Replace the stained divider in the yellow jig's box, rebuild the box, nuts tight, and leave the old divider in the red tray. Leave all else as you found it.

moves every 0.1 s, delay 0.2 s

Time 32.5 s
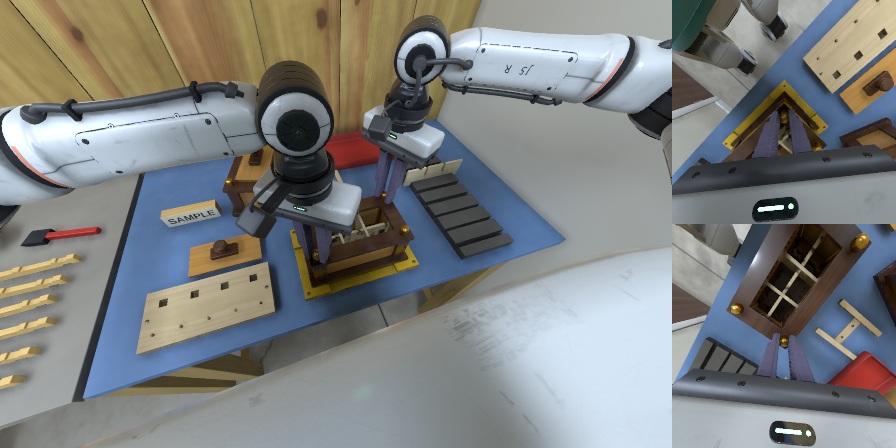C553 R527594336500600500430500572016e599528312 L491593300500600500406500533017e419531281 E481554

R500500500500475500500e499496500 L500500500500475500500
R500500500500453500500 L500500500500453500500
R500500500500442500500 L500500500500442500500
R500500500500440500500 L500500500499440500500
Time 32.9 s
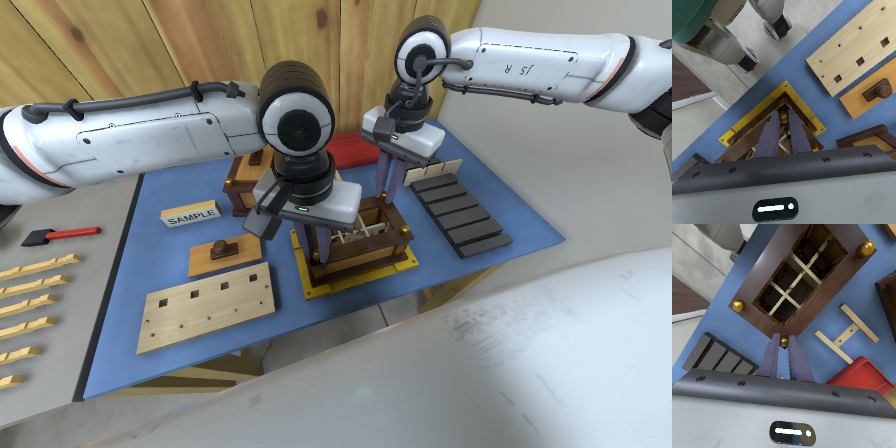C553 R527594336500600500414500551016e599527312 L491594300500600500400500508017e419531281 E481554

R500500500500440500500 L500500500499440500500e501495500
R500500500500440500500 L500500500500440500500
R500500500500440500500 L500500500500440500500
R500500500500440500500e500499500 L500500500500440500500
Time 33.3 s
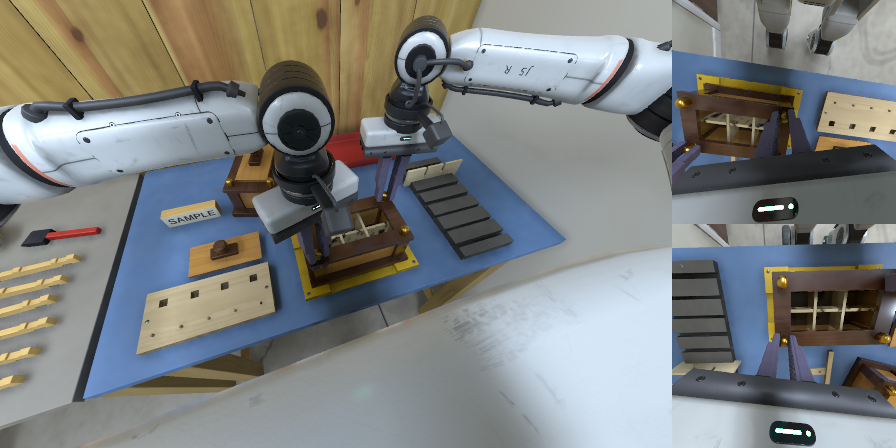C553 R527594336500600500406500465016e599529312 L491593300500600500431500427017e419529281 E481554

R501500500500440500500 L500500500499440500500
R501500500501440500500 L500500500499440500500
R501500500501440500500 L500500500500440500500e499494499
R500500501501440499500e498500501 L500500500500440500500
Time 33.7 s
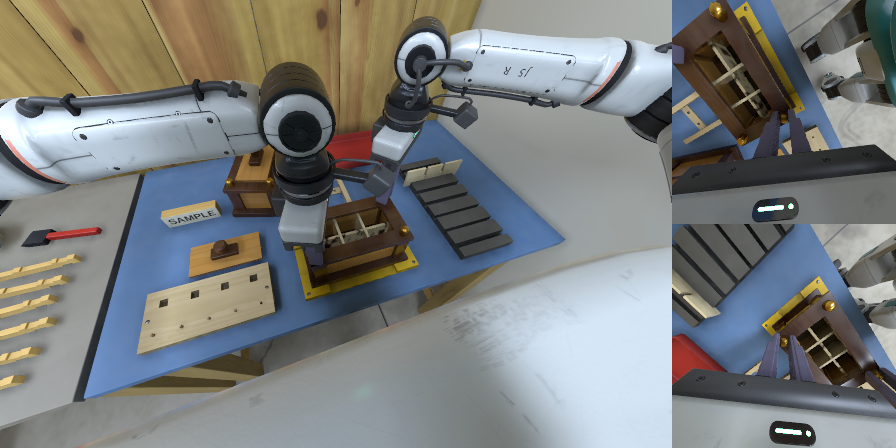C553 R527594336499600500469500405016e599530312 L491594300500600500514500401017e419529281 E481554

R500500501501440499500 L500500500500440500500
R500500501501440499500 L500500500500440500500
R500500501500440500500 L500500500500440500500
R500500501500440500500e500499500 L500500500500440500500e499493499
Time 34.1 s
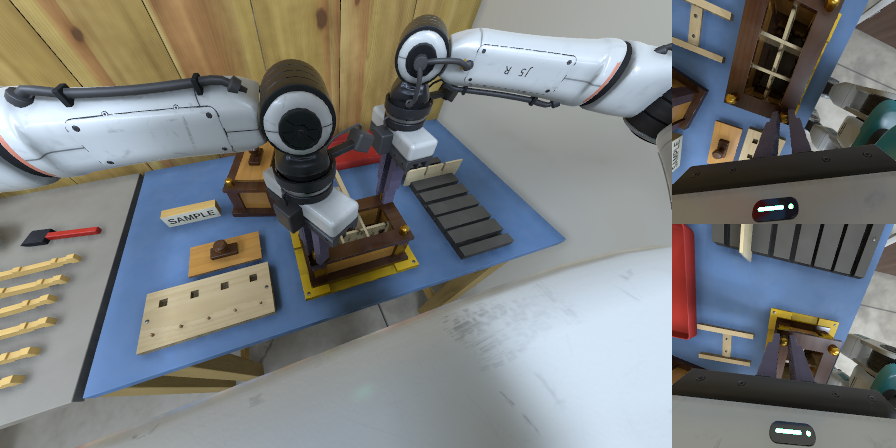C553 R527593336500600500555500416016e599530312 L491593300500600500586500450017e419526281 E481554

R500500501501440500500 L500500500500440499500
R500500500501440500500 L500500500500440500500
R500500501501440500500 L500500500500440500500
R500500501500440500500 L500500500500440500500e500493499
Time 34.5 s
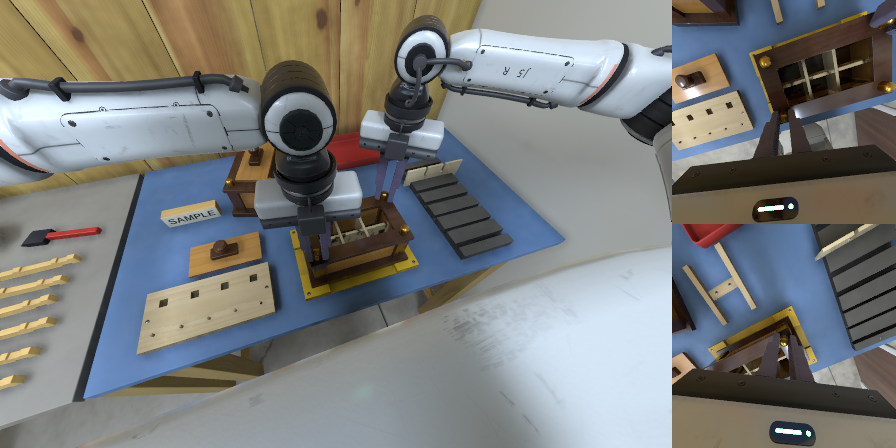C553 R527593336500600500600500502016e599530313 L491593300500600500589500546017e419524281 E481554

R500500501500440500500 L500500500500440499500
R500500500501444500511e499497500 L500500500500444500510
R500500500501465500500 L500500500500465500500
R500500500501487500500 L500500500500487500500
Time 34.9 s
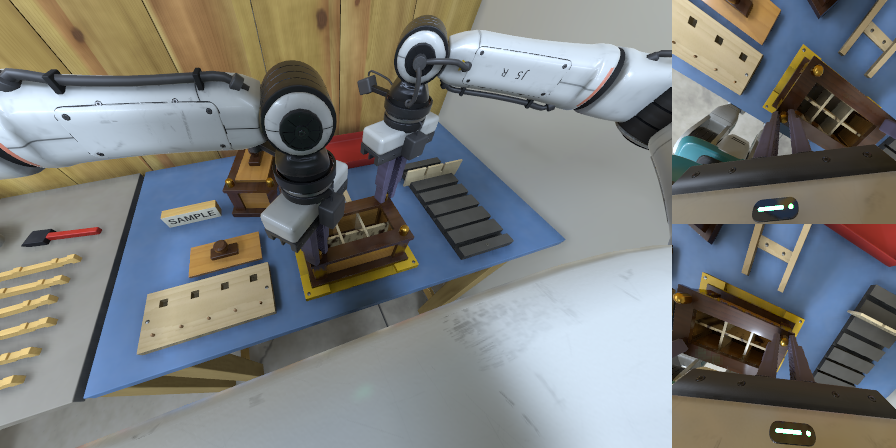C553 R527593336500600500562500578016e599531313 L491593300500600500521500598017e419522280 E481554

hold
hold
hold
hold
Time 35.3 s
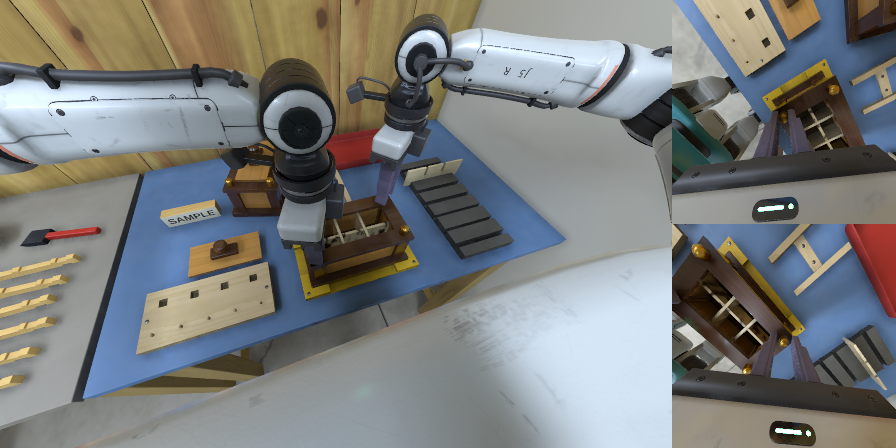C553 R527593336500600500553500585027e599530312 L491593300500600500510500600017e419521280 E481554

hold
hold
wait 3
R500500500500525500500 L500500500500525500500
R500500500500550500500 L500500500500550500500e501503501
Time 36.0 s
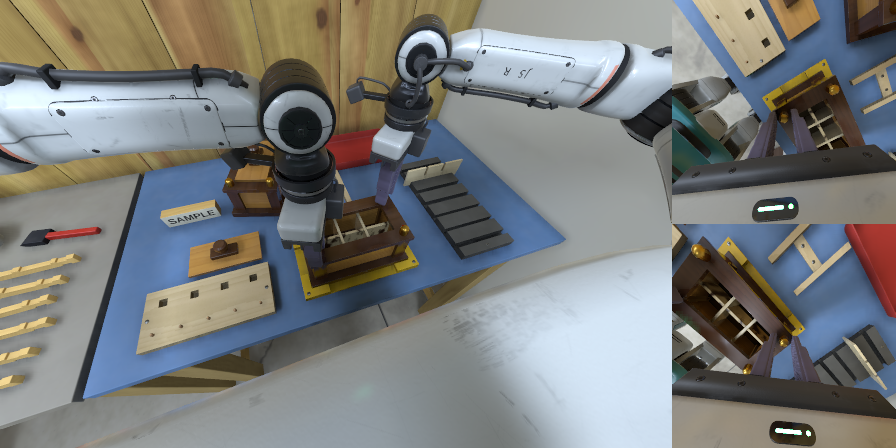C553 R527593336500600501553500585027e599530312 L491593300500600500510500600027e419521280 E481554

R500500500499559500500 L500500500500559500500
R500500500500560501500 L500500500500560500500
R500500500500560500500 L500501500500560500500
R500500500500560500500 L500500500500560500500e499503500
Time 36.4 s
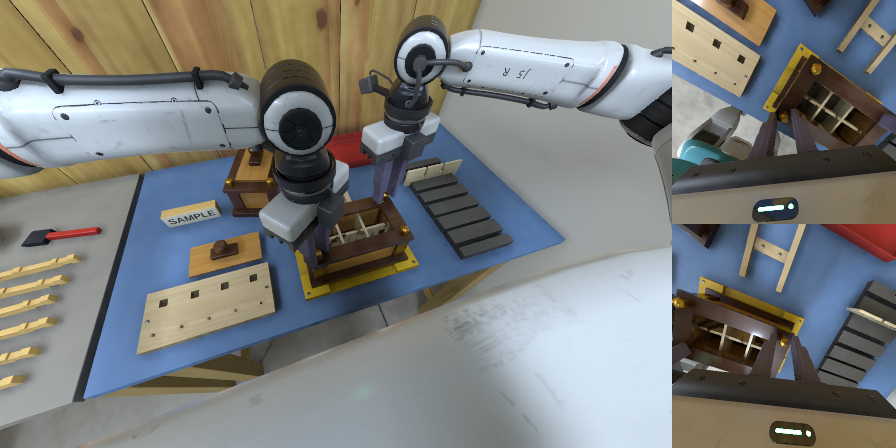C553 R527594336500600500598500520027e599530312 L491593300500600500579500561027e419524281 E481554

R500500500500560500500 L500500500500560500500
R500500500500560501500e501496499 L500500500500560500500
R500500500500560501500 L500500500500560500500
R500500500500560500500 L500500501500560500500
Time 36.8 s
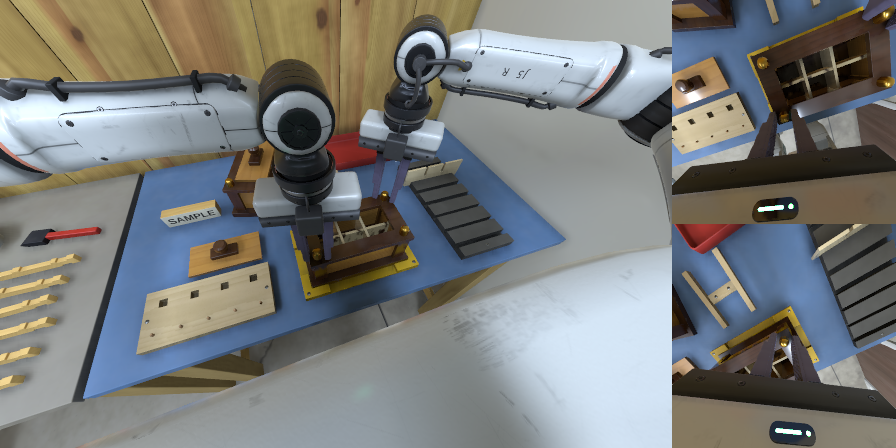C553 R527593336500600500583500445027e599530312 L491593300500600500599500487027e419526281 E481554

R500501500499560500500 L500500500500560500500
R500500500500560501500 L500500500500560500500e499502500
R500500500500560500500 L500500500501560500500
R500500500500560500500e499495500 L500500500501560500500
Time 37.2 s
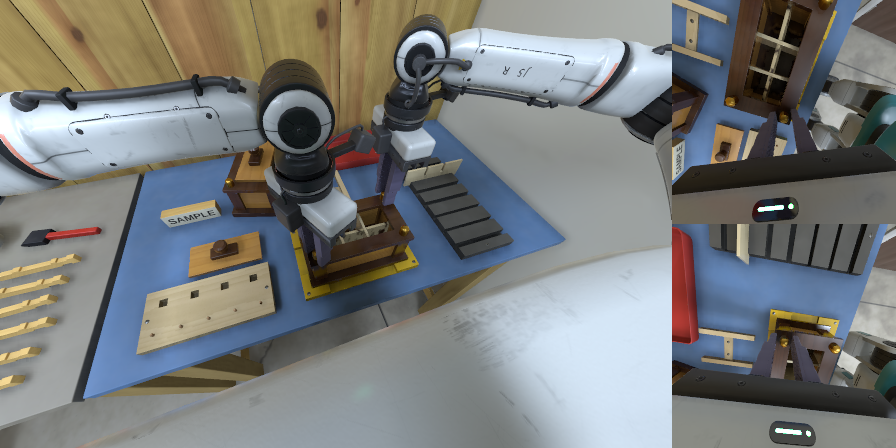C553 R527593336500600500508500400027e599530312 L491593300500600500552500414027e419528281 E481554

R500500500500560500500 L500500500500560500500
R500499500500560500500 L500500500500560500500e500501500
R500500500500560500500 L500500500500560500500
R500500500500560500500 L500500500500560500500
